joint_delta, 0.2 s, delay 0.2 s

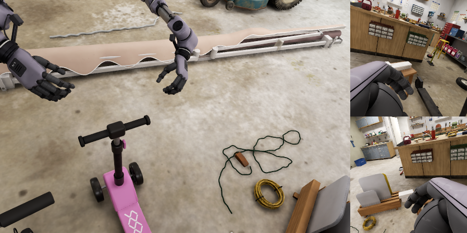R joints -3 8 125 42 -74 28, 457 -148 1011, 0 73 -68, 100 0 0, 58, tips 15 10 124, 24 83 126, 5 83 125, -14 84 122, -36 84 110. L joints -5 18 97 68 -52 3, 457 205 858, 0 -79 -62, -100 0 0, 43, tips 15 -18 124, 23 -76 125, 5 -76 126, -13 -77 122, -34 -77 109. Torso joints 542. Base. Camera 1044 -214 1549, -48 42 -77, 51 85 15

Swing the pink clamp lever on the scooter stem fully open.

R503500505499494505501t500500500i500500500m500500500r500499500l500500499 L499502508497498508500t500500500i500500500m500501499r500500500l500500500 T458 B500500500
